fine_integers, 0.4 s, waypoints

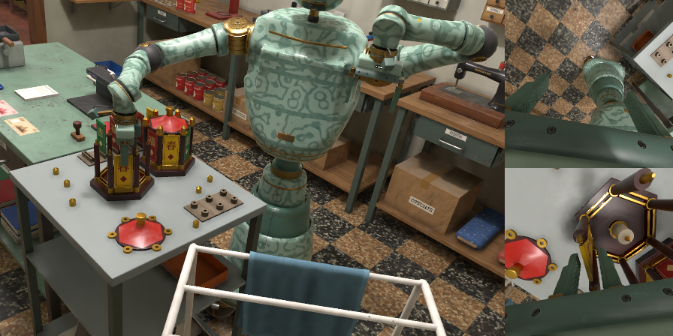R 532 -395 137, 0 -1 -100, -84 -55 0, 27. L 353 239 408, 0 0 -100, 0 -100 0, 110. Base. Camera 1612 238 852, -85 -20 -50, -30 95 13
53208,-39509,13683,27553,-14906,114,2679,35350,23919,40841,-31371,-18,-72,11000,0,0,0

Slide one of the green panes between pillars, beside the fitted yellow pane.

53237,-39568,16458,27429,-15143,116,2679,35307,23923,40851,-31369,-17,-72,11000,-7,-20,-2
